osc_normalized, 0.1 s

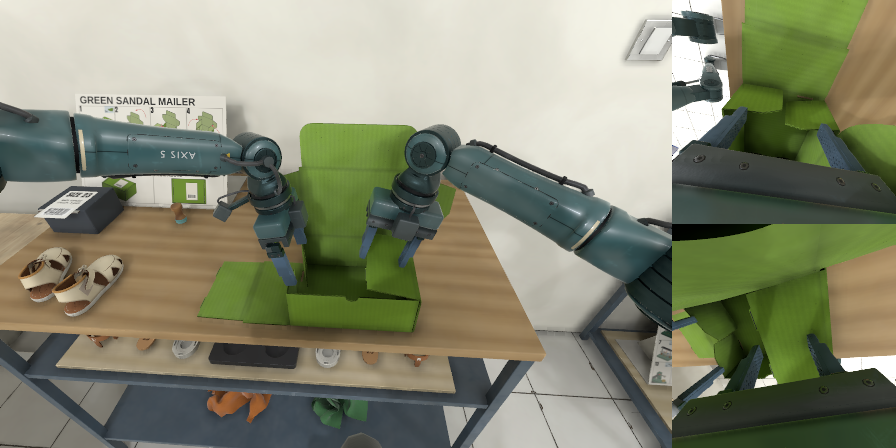R 522 -51 115, 0 23 -97, -1 -97 -23, 63. L 525 112 95, 0 -21 -98, 100 -1 0, 98. Base. Head 4 38. Camera 114 6 496, 79 6 -61, 7 -100 0

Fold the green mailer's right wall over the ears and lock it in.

[0.000, 0.000, 0.000, 0.000, 0.000, 0.000, -0.13, 0.000, 0.000, 0.000, 0.000, 0.000, 0.000, -0.79, 0.000, 0.000, 0.000, 0.000, 0.000]
